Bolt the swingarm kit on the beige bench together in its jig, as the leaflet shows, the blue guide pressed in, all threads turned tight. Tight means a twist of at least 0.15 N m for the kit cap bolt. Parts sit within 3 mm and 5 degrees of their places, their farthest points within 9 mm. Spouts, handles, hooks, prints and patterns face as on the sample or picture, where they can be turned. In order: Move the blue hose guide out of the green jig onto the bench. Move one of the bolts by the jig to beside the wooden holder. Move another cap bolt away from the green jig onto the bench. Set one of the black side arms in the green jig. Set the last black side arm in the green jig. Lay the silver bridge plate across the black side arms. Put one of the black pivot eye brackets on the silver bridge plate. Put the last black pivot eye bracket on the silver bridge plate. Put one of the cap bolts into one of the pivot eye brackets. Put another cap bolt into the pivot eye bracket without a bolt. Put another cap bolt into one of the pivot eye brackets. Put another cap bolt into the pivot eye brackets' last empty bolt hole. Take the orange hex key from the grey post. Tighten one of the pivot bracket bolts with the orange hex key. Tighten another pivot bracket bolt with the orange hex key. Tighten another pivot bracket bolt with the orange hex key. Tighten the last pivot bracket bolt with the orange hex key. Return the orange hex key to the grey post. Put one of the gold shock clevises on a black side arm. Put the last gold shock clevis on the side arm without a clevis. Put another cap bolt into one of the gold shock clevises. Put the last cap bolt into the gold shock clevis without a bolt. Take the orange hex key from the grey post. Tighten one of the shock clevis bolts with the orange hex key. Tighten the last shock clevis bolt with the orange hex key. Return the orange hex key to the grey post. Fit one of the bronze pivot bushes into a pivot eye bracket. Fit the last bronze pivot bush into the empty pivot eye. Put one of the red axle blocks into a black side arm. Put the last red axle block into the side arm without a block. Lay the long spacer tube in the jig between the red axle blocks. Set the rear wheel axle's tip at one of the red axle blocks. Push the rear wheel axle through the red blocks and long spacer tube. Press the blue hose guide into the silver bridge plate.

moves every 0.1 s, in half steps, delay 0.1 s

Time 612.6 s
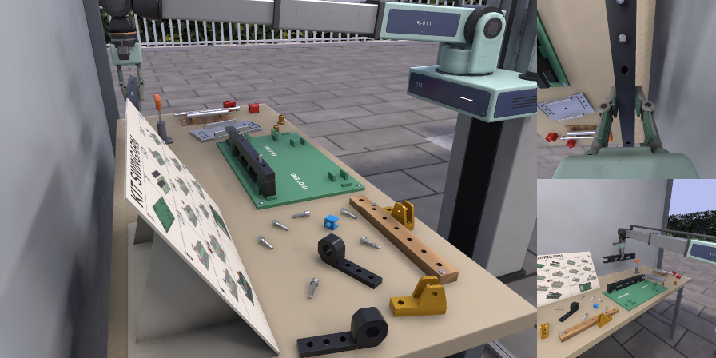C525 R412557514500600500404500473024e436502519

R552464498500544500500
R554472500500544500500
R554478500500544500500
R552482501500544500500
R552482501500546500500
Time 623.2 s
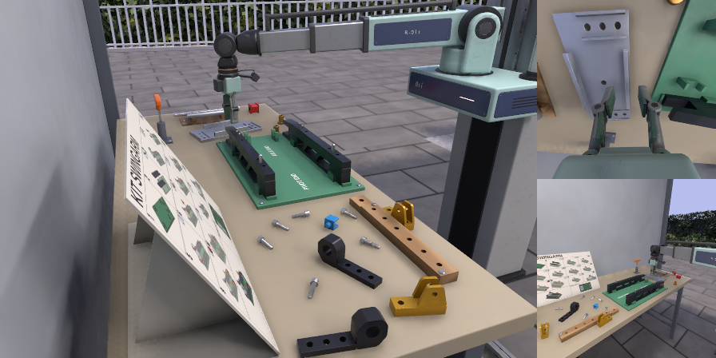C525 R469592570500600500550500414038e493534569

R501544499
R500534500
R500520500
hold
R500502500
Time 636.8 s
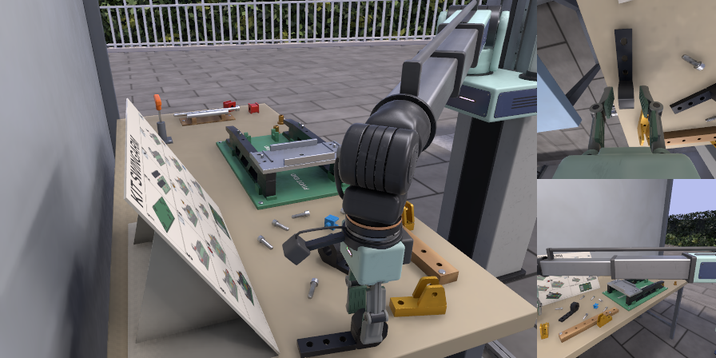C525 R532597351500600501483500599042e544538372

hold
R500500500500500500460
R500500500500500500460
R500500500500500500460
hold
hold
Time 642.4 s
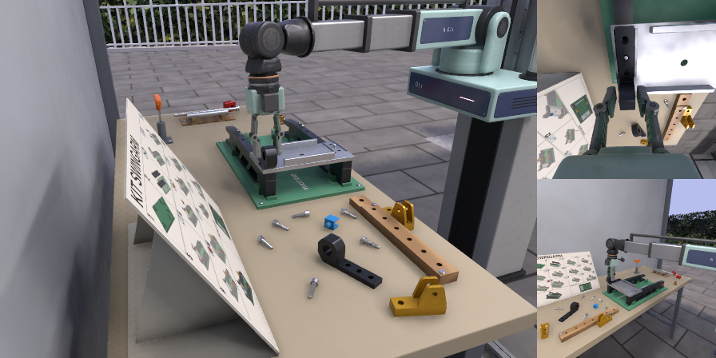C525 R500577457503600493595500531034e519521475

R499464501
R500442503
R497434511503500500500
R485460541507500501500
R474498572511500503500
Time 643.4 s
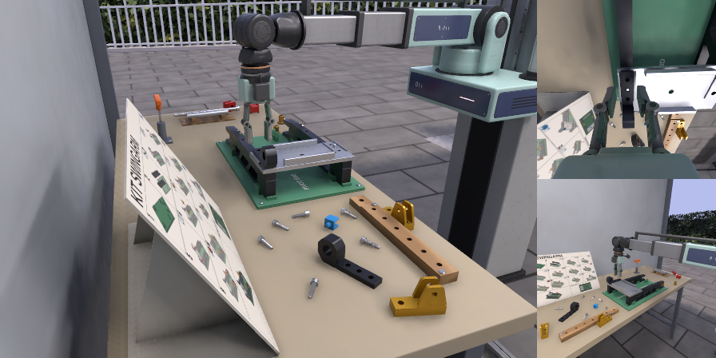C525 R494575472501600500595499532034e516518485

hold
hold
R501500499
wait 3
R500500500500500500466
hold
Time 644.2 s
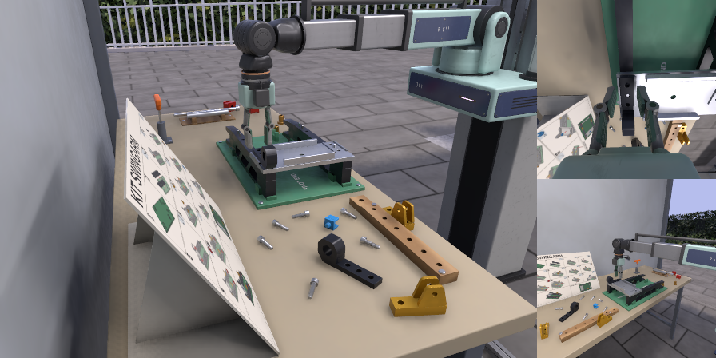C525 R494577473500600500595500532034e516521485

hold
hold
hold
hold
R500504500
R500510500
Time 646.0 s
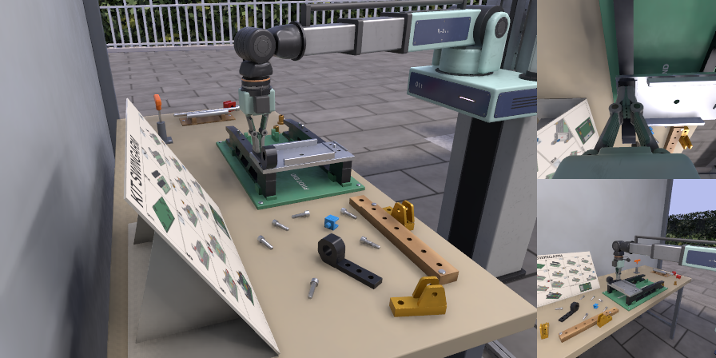C525 R494580473500600500595500532002e516523485

R526426442500490500500
R537442416500484500500
R547466395500480500500
R551482388500478500500
R553498386499478499500
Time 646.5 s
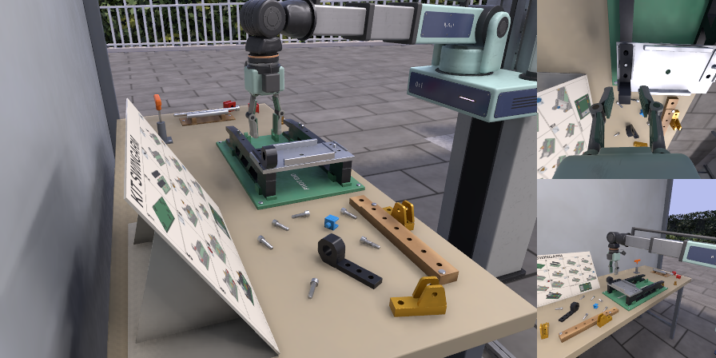C525 R500567460500600500592500540042e520512473

R554506385499480499500
R553514386499480499500
R553518386500480500500
R553522386500480500500
R551526388500480500500
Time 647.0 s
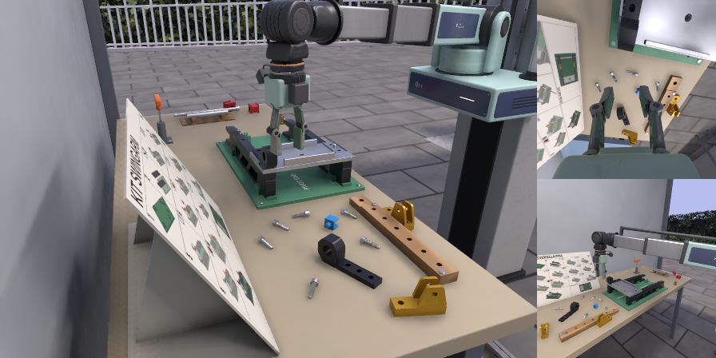C525 R511568435500600500584500554042e529513451

R551532388499482499500
R550536389499484499500
R550540392499484499500
R549544394499486501500
R544548406499490501500
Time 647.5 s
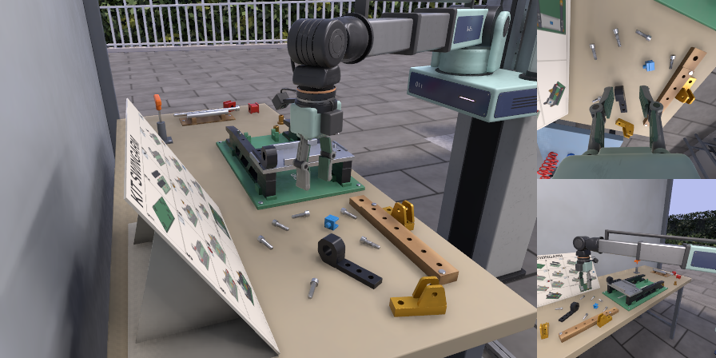C525 R522574410501600501576499565042e538519429

R536548423500494500500
R522542452
R511536474
R504524490
hold
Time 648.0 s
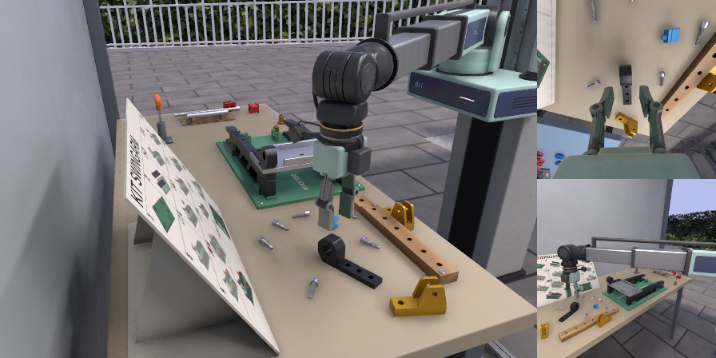C525 R529584395500600501573499569042e543527415

hold
hold
R499516501
R499532501499498501500
R500548503
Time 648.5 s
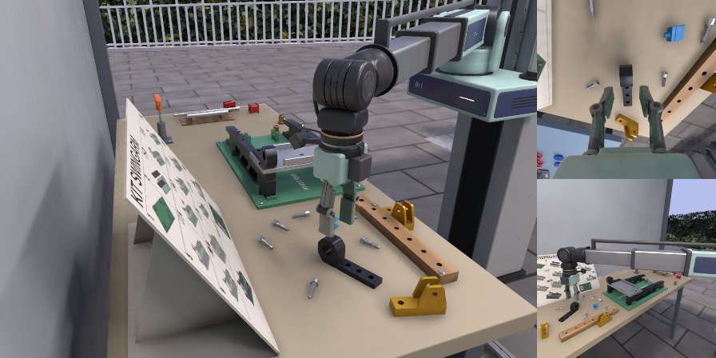C525 R529587395500600500573499569042e543529415

R501550501
R501544501
R499534499
R499522499
hold
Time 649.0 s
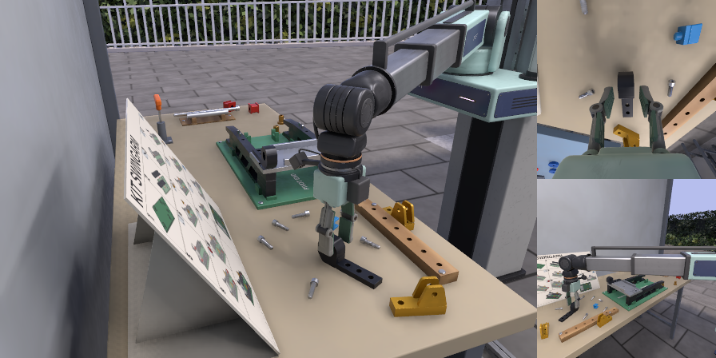C525 R529596395500600500572500569042e544537415

hold
hold
R500498500500500500460
R500500500500500500460
R501500501500500500460
R501500501500500500465
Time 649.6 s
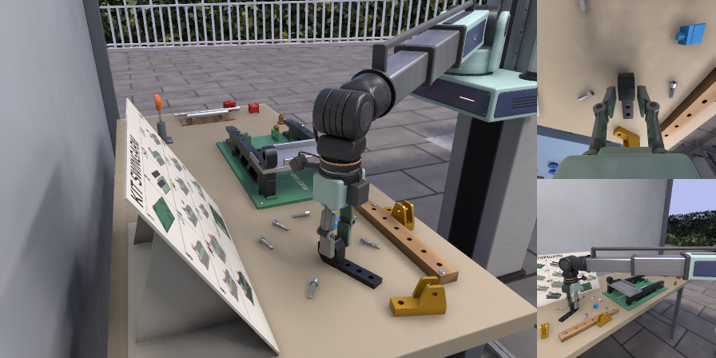C525 R529597395500600500572500569025e544538415

R500500500
hold
R500498500
R500482500
R501464504500496500500
R503454514500484500500
R504458524500470500500
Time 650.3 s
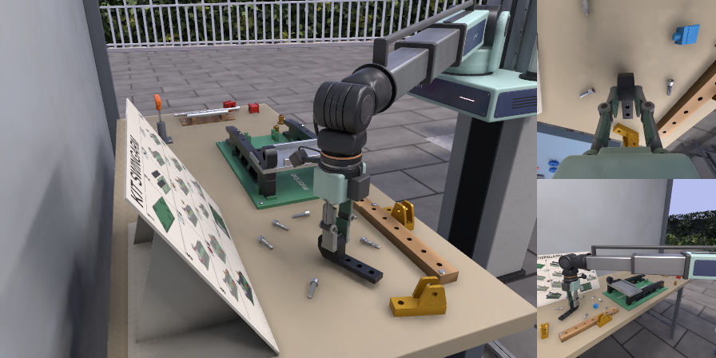C525 R529593395500600500571500570023e544536415

R506466531500460500500
R507470535500456500500
R507474538500456500500
R506476540500454500500
R506478540500454500500
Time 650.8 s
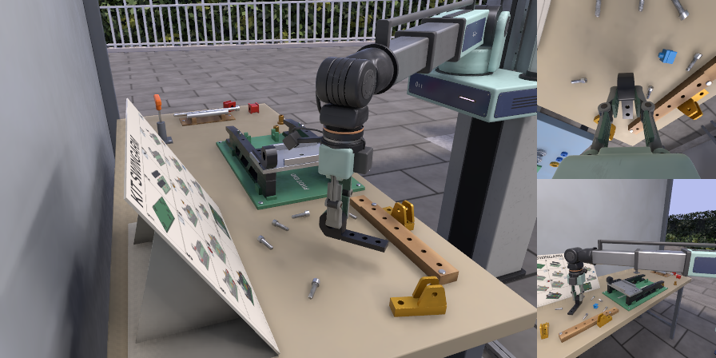C525 R531586402500600500548500588023e545529422

R507478538500454500500
R509480537500454500500
R507480538500454500500
R507482538501454499500
R506482540501456499500
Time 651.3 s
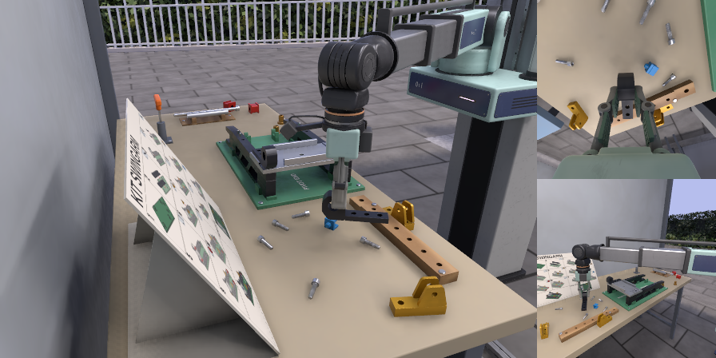C525 R532582410500600499514501599023e547525430

R507482538500456500500
R507482538500454500500
R509482540500454500500
R507482541500454500500
R507484541500454500500
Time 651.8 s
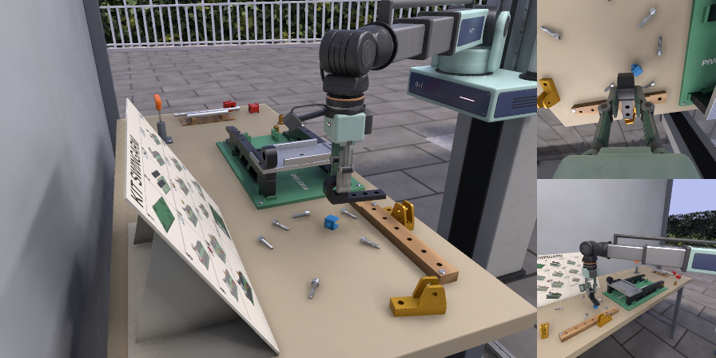C525 R534578419500600500480500598023e549522438

R507484541500454500500
R507484538500454500500
R506484540500454500500
R507484541500454500500
R507486541500456500500
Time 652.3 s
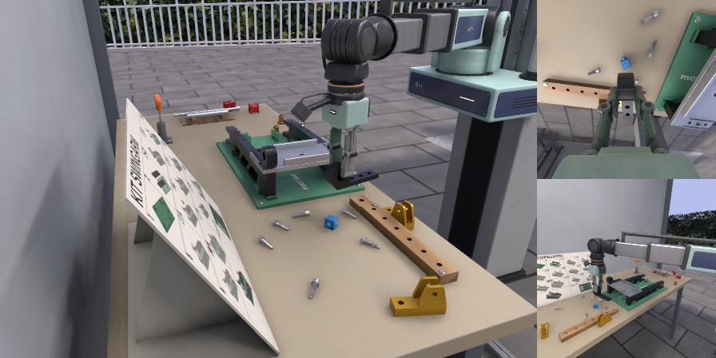C525 R536575428500600499448501585023e551519446

R507486541501456501500
R507486541501454501500
R509486542500454500500
R509486542500454500500
R509486542500454500500
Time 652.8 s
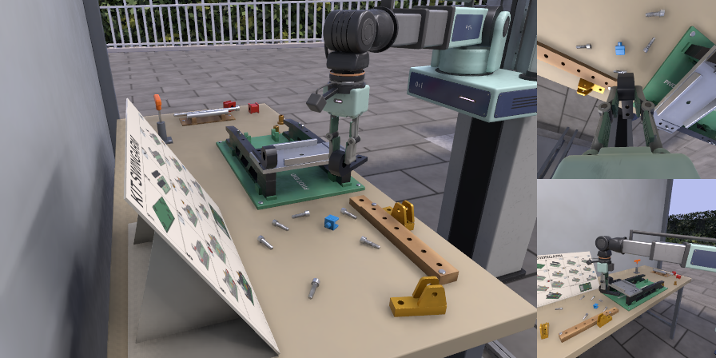C525 R537572437500600500422500562023e554516455

R509486542500454500500
R507488544500454500500
R507488544500454500500
R507488544500454500500
R509488545501456501500
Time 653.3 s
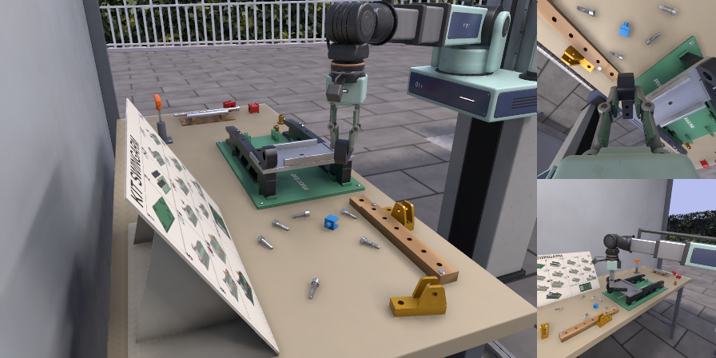C525 R539569446500600499405500532023e556514464

R510490547501456501500
R509490548501454501500
R510492549501454499500
R510492552501454499500
R510494555500454500500
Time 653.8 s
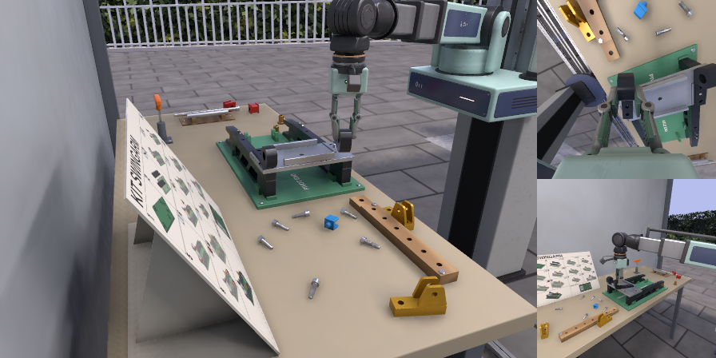C525 R541567456500600500400500498023e559513473

R510498558500456500500
R512510565500462500500
R512522565500472500500
R509532548500484500500
R504534527
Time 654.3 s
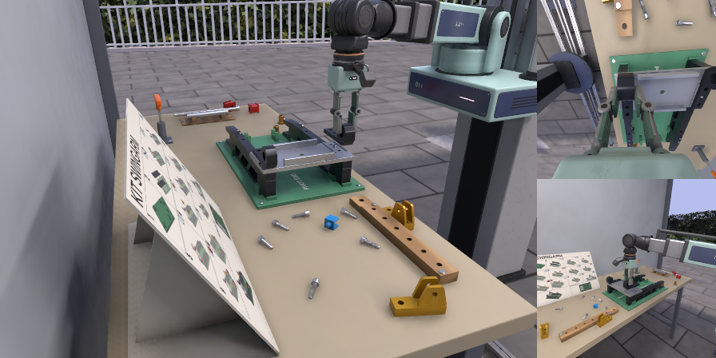C525 R544569470500600499405500470023e562514485

R502524510
hold
hold
hold
R500506497
R501512499
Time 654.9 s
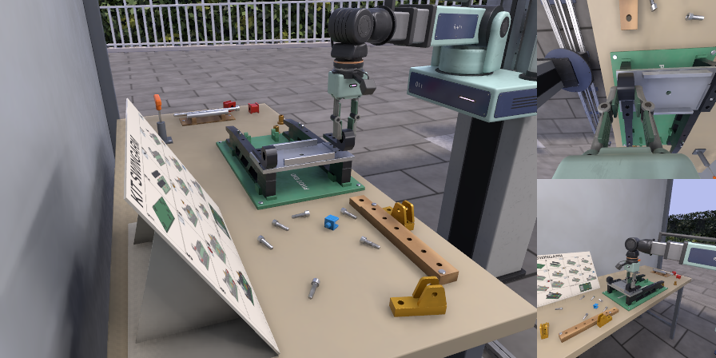C525 R544573472500600500405500469023e563517488

R501518499
R500518500499500499500
R499516499496500499500
R499516499493500499500
R497512500489498497500
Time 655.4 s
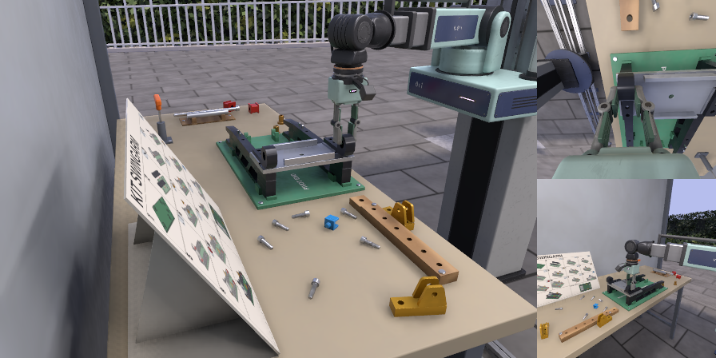C525 R545576471501600499405501469024e563520488

R499510501489498497500
R497508500491500497500
hold
R499508499497500500500
hold
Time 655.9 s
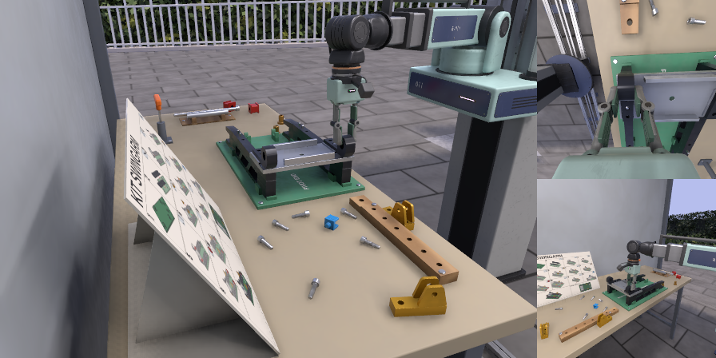C525 R545576472502600494405500468023e562520491

hold
R497508497499500499510
hold
hold
hold
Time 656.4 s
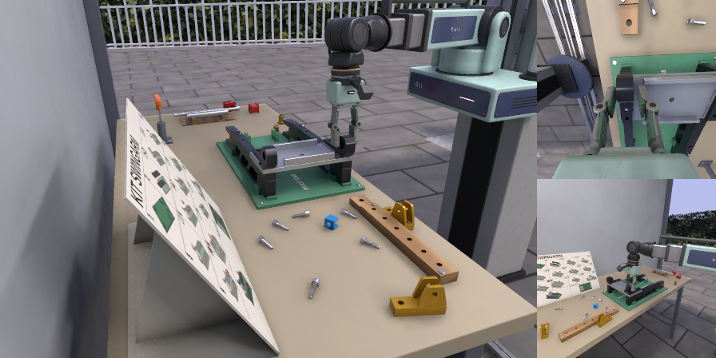C525 R544577471503600493405500468034e562521491

R501496501
R500480500
R499460501
R490444496499498501500
R479440490500494503500
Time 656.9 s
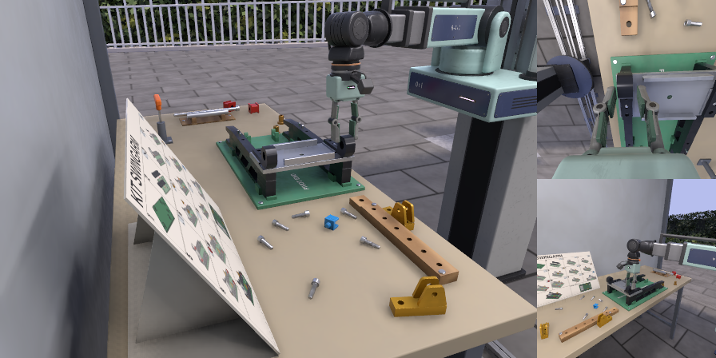C525 R544573472502600493405500468034e562519491

R462454476499484510500
R452474466500472517500
R452492461499464524500
R460504464500462525500
R469508466502460527500
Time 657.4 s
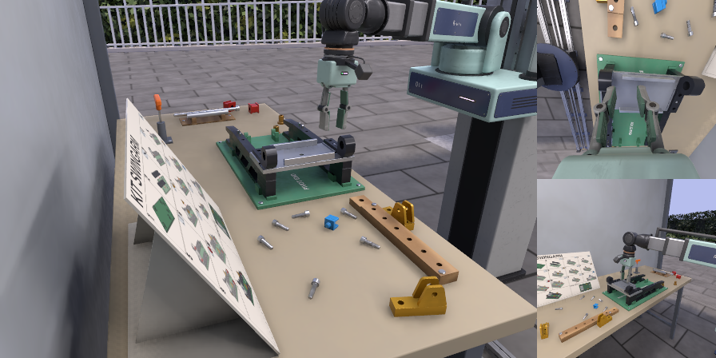C525 R536566466493599492412490453034e559512487

R476512468502460527500
R479514468504460527500
R483516469504462527500
R483516469507462527500
R484516470507462527500
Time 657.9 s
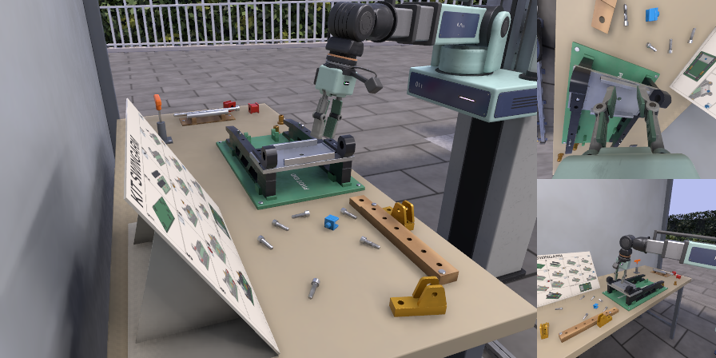C525 R530569459477597490433477429034e561515482

R486518472510462527500
R487520470510462527500
R490520470512462528500
R488520472512464528500
R490522470514464528500
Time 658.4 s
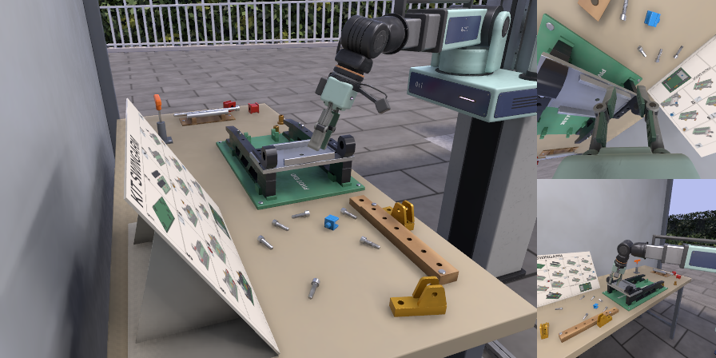C525 R527573452460591489462472412034e567521477

R490524470516466527500
R490524470517466528500
R491526469517466528500
R491528469520466528500
R493532468520468528500
